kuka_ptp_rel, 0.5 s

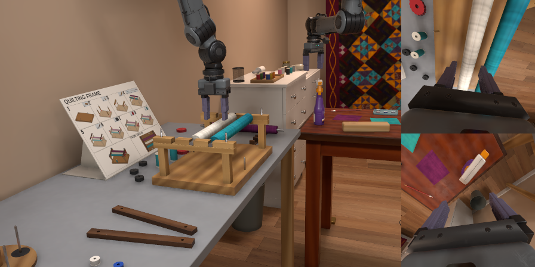R joints -1 -1 28 95 4 -94 -31, 380 -429 1036, 0 0 -100, 0 100 0, 94. L joints -13 81 -67 113 -12 -31 -146, 81 414 979, 0 0 -100, -86 -52 0, 52. Torso joints 748. Base. Camera -933 1165 1262, 80 -54 -26, -57 -82 -6

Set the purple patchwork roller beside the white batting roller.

L: PTP_REL {A1 7.31, A2 -8.98, A3 6.64, A4 4.26, A5 -19.53, A6 -10.86, A7 27.27}
L: GRIP(52.1)
